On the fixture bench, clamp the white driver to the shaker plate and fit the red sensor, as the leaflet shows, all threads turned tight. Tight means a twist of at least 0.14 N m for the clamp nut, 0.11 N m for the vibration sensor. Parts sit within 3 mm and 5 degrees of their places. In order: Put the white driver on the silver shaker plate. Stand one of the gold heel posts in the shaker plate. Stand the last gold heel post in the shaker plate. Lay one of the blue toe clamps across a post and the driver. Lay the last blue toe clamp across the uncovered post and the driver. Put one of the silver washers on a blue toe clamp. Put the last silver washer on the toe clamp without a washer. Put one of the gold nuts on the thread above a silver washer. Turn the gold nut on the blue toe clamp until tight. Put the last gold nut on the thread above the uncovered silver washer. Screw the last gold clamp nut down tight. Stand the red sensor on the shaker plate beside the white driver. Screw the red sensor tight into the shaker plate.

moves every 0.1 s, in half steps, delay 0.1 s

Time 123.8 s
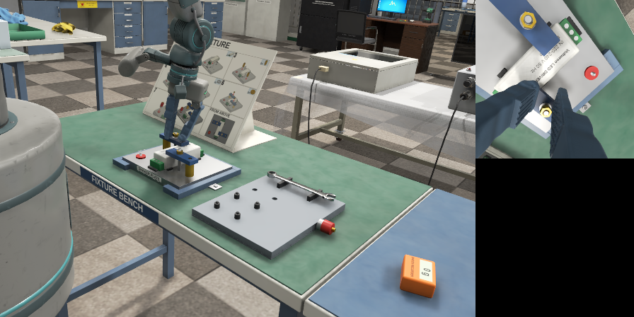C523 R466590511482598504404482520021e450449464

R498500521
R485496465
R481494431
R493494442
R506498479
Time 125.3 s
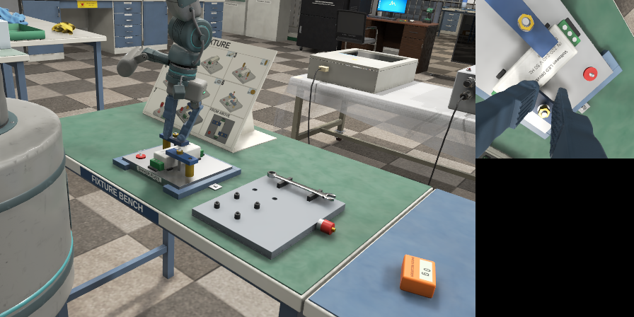C523 R465590509482598504404482520021e450447463

R513498563
R499498525
R488496483
R488496462
R495496470
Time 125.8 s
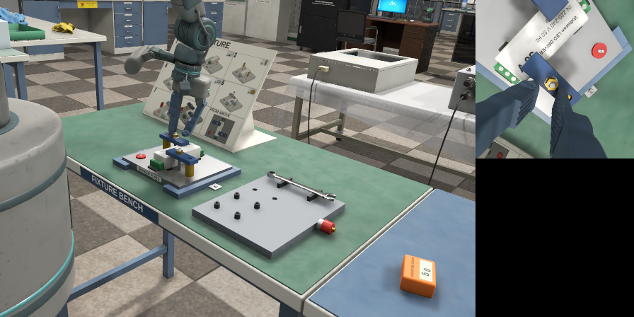C523 R466590515483598504404483520021e449448464

R498498488
hold
hold
R494498479
R491498463
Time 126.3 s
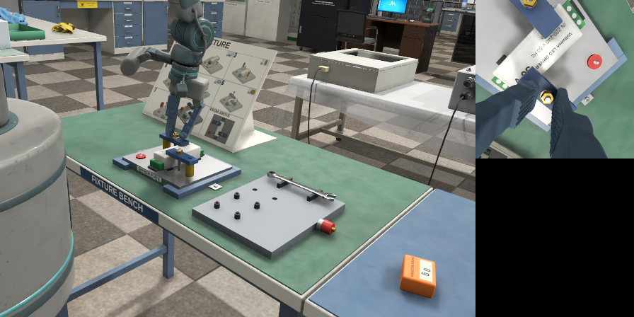C523 R465590512483598504404483521021e449447464

R498496467
R510496491
R518498532
R517500564
R512498559
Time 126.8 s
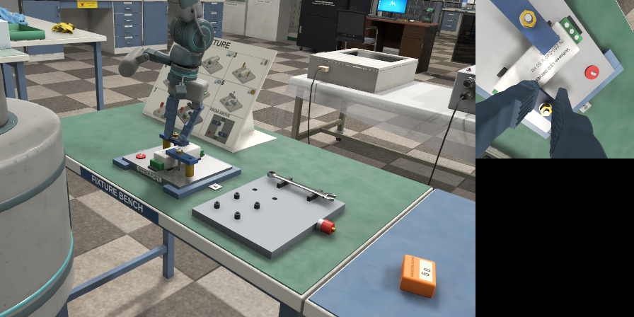C523 R466590514482598503404482520021e450449465

R498498521
R485496465
R481496431
R493496442
R506498479
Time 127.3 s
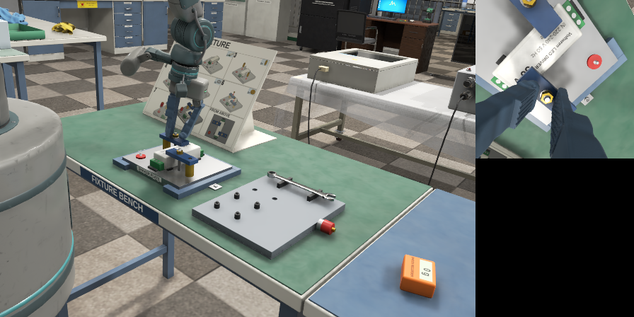C523 R464590509483598504404483521021e450446462

R516498533
R518500566
R513498561
R498498521
R485498465
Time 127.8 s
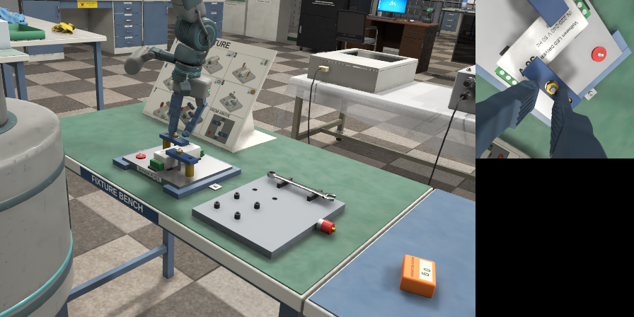C523 R467590517483598503404482521021e450450466

R483496430
R492496440
R506496479
R516498533
R518500566
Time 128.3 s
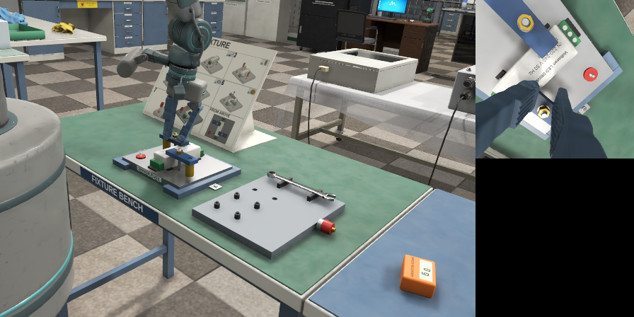C523 R465590509482598504404482520021e450447463

R513500561
R499500525
R491496486
R489494464
R493494469
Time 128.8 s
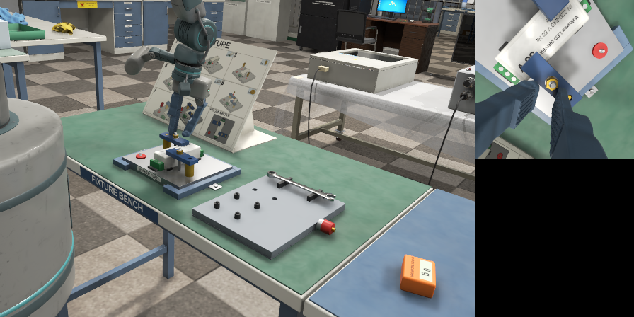C523 R466590514483598504404483521021e449448465

hold
hold
hold
R501496496500492508500
R501492496501484518500
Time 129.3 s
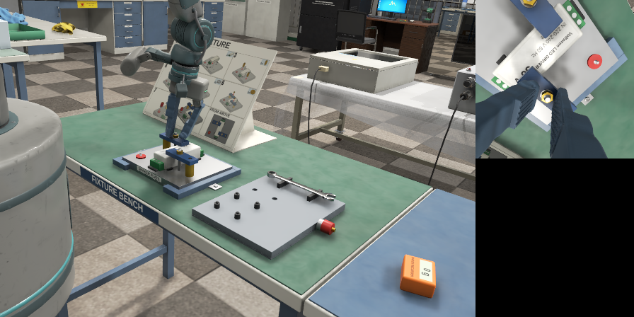C523 R465590513483598504404482520021e450448464

R503492497503478524500
R501494498503478526495
R501496496502480524500
R501498496501482522500
R499498496501488514500
